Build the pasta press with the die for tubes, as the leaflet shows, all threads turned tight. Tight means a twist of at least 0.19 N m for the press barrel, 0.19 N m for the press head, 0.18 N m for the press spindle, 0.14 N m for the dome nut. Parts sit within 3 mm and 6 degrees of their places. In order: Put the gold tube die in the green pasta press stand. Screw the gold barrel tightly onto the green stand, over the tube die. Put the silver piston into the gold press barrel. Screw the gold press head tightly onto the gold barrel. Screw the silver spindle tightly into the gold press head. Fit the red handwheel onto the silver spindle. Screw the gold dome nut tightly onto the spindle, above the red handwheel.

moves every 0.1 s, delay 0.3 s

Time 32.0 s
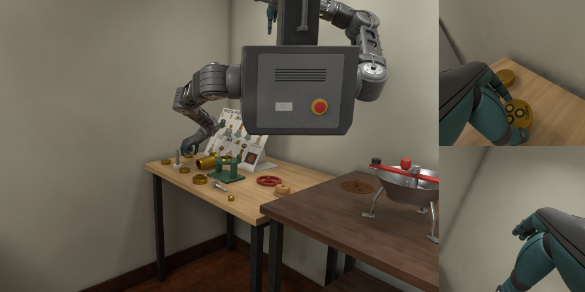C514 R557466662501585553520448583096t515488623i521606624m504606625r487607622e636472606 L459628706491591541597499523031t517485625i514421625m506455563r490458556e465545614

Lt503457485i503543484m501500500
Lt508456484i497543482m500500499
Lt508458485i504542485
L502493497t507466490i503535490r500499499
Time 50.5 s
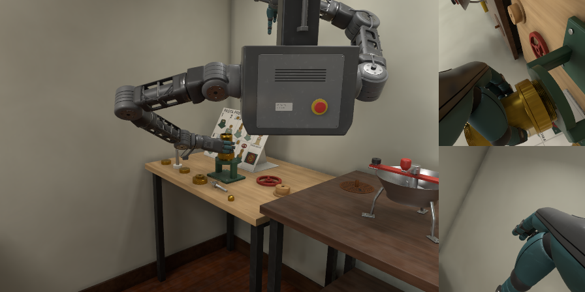C514 R557466662501585553520448583096t515488623i521606624m504606625r487607622e636473606 L507604646557523579419498558050t516484624i522419625m505420626r488420622e420540561

hold
L500500500
hold
hold
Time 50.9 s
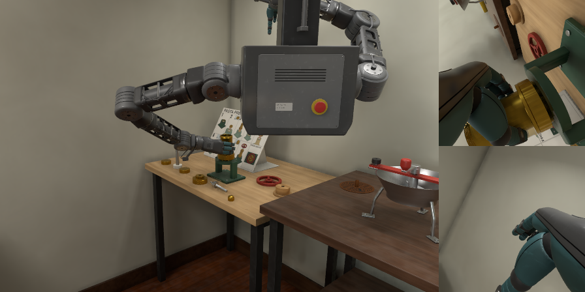C514 R557466662501585553520448583096t515488623i521606624m504606625r487607622e636473606 L507605646557523579419498558050t516484624i522419625m505420626r488420622e420541561

L500500500t498477495i499513498m500508498r501504499
Lt501500500i500501500m500501500r500501500
Lt500502500i500498500m500498500r500498500
Lt500503500i500496500m500496500r500495500
Lt499511499i500489500m500489500r500489500
Lt499515499i500486500m500487500r500488500
L500501500t499510500i500492500m500493500r500494500
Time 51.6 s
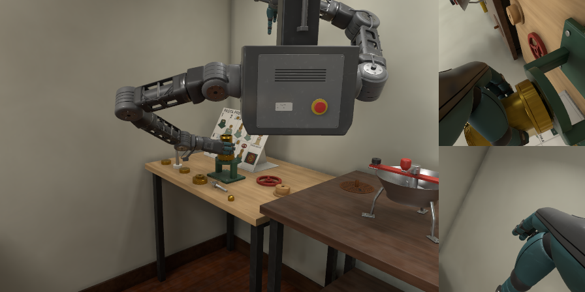C514 R557466662501585553520448583096t515488623i521606624m504606625r487607622e636473606 L507605646557523579419498559055t516488625i522417625m505419626r488419622e420541561

Lt500502500i500501499m500499499
L497500497i499504500
L493499491
L490498486t500499500
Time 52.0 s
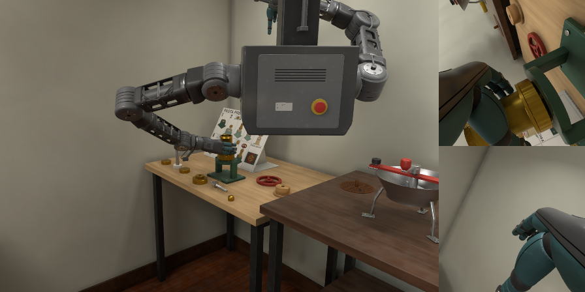C514 R557466662501585553520448583096t515488623i521606624m504606625r487607622e636473606 L507605646557523579419498558079t515500624i522405626m504407626r488408622e420541561

L489497484
L489497484
L489498485
L492498489
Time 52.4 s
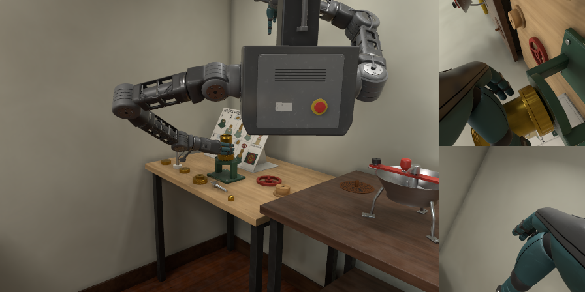C514 R557466662501585553520448583096t515488623i521606624m504606625r487607622e636473606 L504605642557523579419498558074t515498624i521409626m505409625r488409622e419539559

L496499495
L499500499
hold
hold
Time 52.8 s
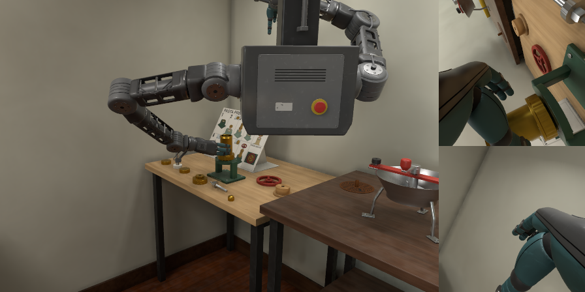C514 R557466662501585553520448583096t515488623i521606624m504606625r487607622e636473606 L500604636556523579419498558074t515498624i521409626m505409625r488409622e417534554

hold
Lt500503500i501496500m500498500r500507499
Lt500508500i502491500m500493501r500529491
Lt500512500i503490500m501488501r501548467
Lt500511499i502490499m502487500r502542452
Lt500507499i501494499r502522456
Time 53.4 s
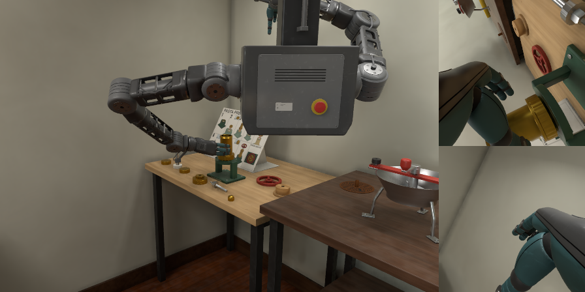C514 R557466662501585553520448583096t515488623i521606624m504606625r487607622e636473606 L500604636557523579419498558075t515498624i521408626m505409625r488410622e417533554

hold
hold
Lr500500496
L499495498496499500500t500489501i500514501m500512500
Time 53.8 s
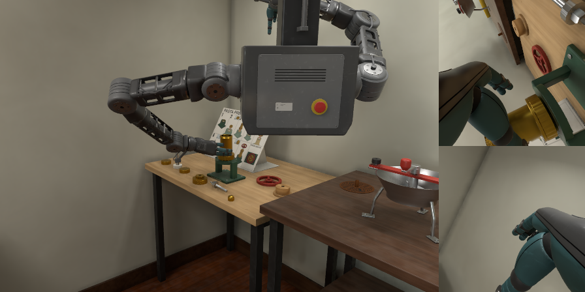C514 R557466662501585553520448583096t515488623i521606624m504606625r487607622e636473606 L500604636557523579419498558096t515511623i523396625m506395625r490460576e417533554

L497488495490497501500i500514501
L495482493485495502500t500493501i500506500m500512500
L494480493483495503500t500495500i500502500
L494480493482495503500t500495501i500503500m500502500
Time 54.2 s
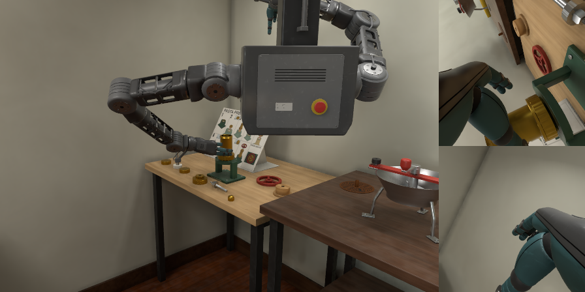C514 R557466662501585553520448583096t515488623i521606624m504606625r487607622e636473606 L500603636556525579419500558096t515510624i523397625m506396625r490460566e417532554

L494480493482495502500t500482501i500510501m500507500r500499498
L495481493483495502500t500495500i500502500m500503500r500499500
L495481493483495502500t500484499i500507500m500509499r500500498
L495481494482495502500t500508499i500496499m500497500r500500501
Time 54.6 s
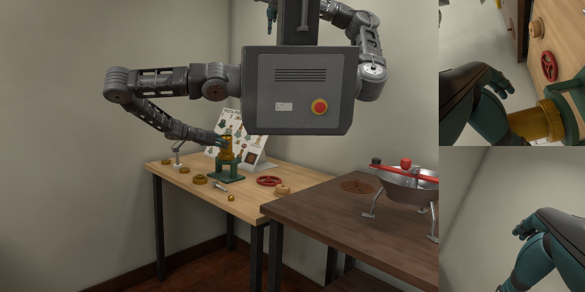C514 R557466662501585553520448583096t515488623i521606624m504606625r487607622e636473606 L497596633549546574414509551077t515500625i523407625m506407625r490460566e415523549

L496482496482494503500m500496500
L499484499483494503500i500494500r500500502e500494495
L502487502483494503500
L505490505484493504500
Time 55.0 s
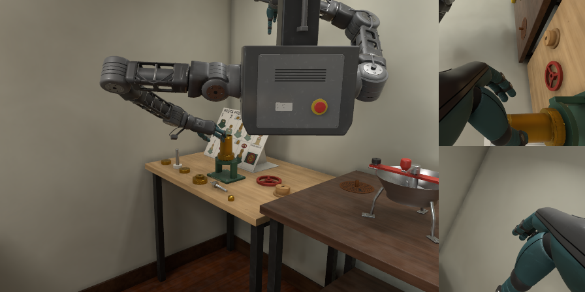C514 R557466662501585553520448583096t515488623i521606624m504606625r487607622e636473606 L494589629542565563410518540058t515487625i523414626m506414625r490460564e415514544

L507493509484492505500
L510495512484492505500
L512496515484491505500
L513498517485490506500
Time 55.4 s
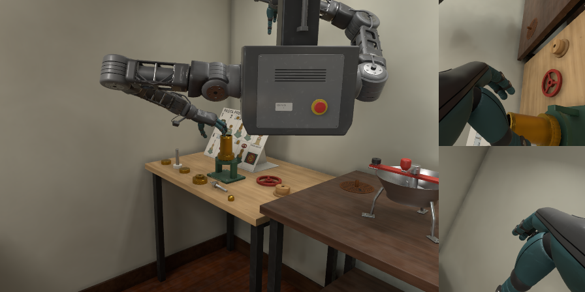C514 R557466662501585553520448583096t515488623i521606624m504606625r487607622e636473606 L494583629532581549406521527075t515498624i524408626m506408625r490460566e415513544

L514499518486490506500
L514499518485491506500
L513499518485491507500
L513500519485490507500
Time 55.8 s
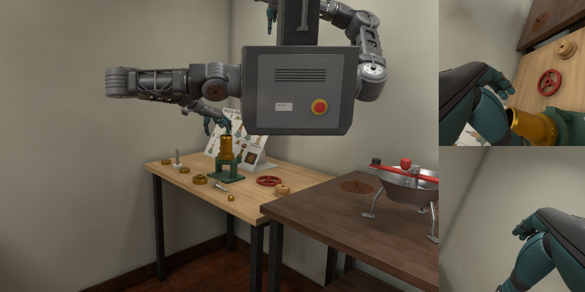C514 R557466662501585553520448583096t515488623i521606624m504606625r487607622e636473606 L499582635520593532402517510075t515498624i523408626m506408625r490460566e416524553

L514500518486490507500
L512505515488492506500
L507515509492495504500
L503521504
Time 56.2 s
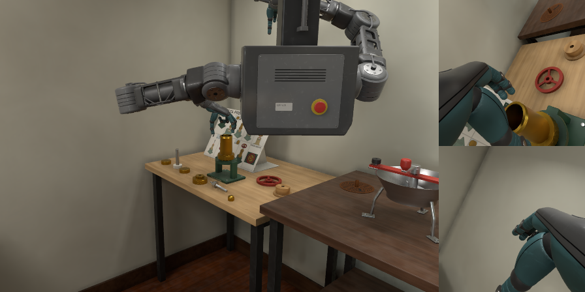C514 R557466662501585553520448583096t515488623i521606624m504606625r487607622e636473606 L504582642507599512401508494075t515498624i523408626m506408625r490460566e421539568

L501521501499499500500
L500516500
hold
hold
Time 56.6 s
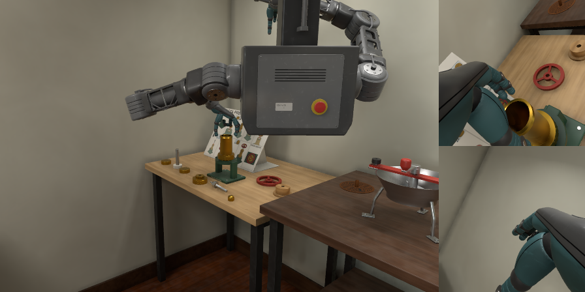C514 R557466662501585553520448583096t515488623i521606624m504606625r487607622e636473606 L507588646500600500401500485075t515498624i523408626m506408625r490460566e427545577

hold
hold
L501500500
L501500500501500500500t500494500i500505500m500506500
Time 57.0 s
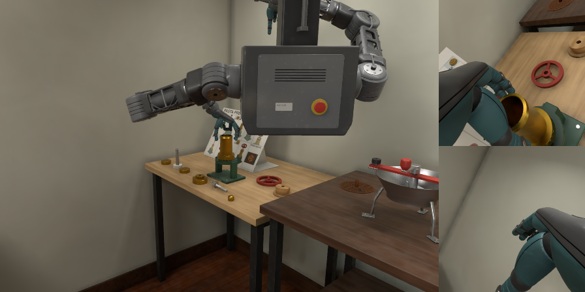C514 R557466662501585553520448583096t515488623i521606624m504606625r487607622e636473606 L507592646500600499401500485075t515498624i523408626m506408625r490460566e427546576

Lt500488500i500511500m500512500
Lt500488500i500511500m500512500
Lt500489500i500511500m500510500
Lt500502500i500505500m500505500
Lt500502500i500500499m500501500
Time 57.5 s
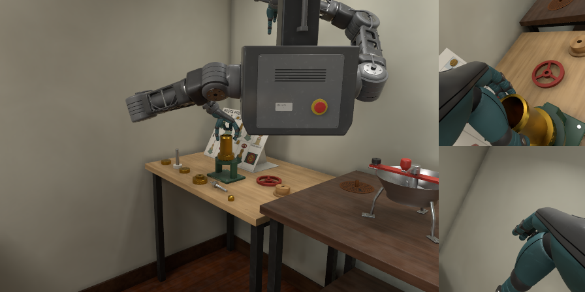C514 R557466662501585553520448583096t515488623i521606624m504606625r487607622e636473606 L508592646500600500401500485060t515491625i523415626m506416625r490460566e427546576

Lt500490499i500504499m500505499r500500499
Lt501478497i499510499m500510498r500500497
L499500500500504500500t502470494i499514498m500514496
L500500501500522500500t502472495r500500497
L500500501500542500500t502471494i499517498m499517496r500500497
